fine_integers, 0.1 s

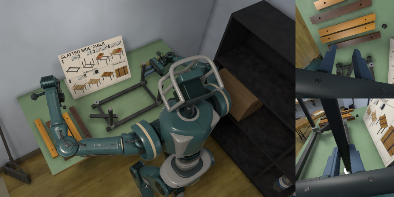R 541 -129 130, 1 98 -21, 100 -1 0, 19. L 459 457 274, -1 0 -100, 87 -49 0, 33. Base. Camera -361 558 1416, 45 -37 -81, -55 -83 7
54064,-12932,12971,-13681,-13647,-11077,1912,45911,45668,27405,-27155,-15783,131,3311,0,0,0

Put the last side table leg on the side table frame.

53822,-13279,12682,-13755,-13714,-11039,13,45941,45633,27399,-27149,-15780,134,3311,-3,-2,0
